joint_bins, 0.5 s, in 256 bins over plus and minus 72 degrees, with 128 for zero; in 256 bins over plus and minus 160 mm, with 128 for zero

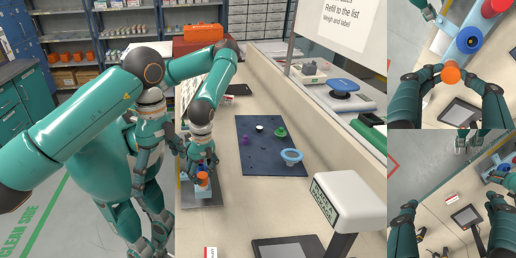R joints 104 70 -52 104 116 -115 -24, 384 -214 325, 0 0 -100, 0 100 0, 126, tips 0 -75 146, 12 74 147, -12 74 147. L joints 120 37 -94 104 -68 71 149, 378 -16 135, 1 -1 -100, 44 90 0, 26, tips 0 22 145, 12 -22 146, -12 -21 146. Torso joints 482. Base. Camera 671 -517 694, -45 71 -54, 86 51 -5

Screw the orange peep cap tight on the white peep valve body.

128 128 128 128 128 128 128 255 128 128 128 128 128 128 128 128 128 119 128 139 126 122 138 27 24 128 134 132 128 123 130 128 123 131 128 128 128 128
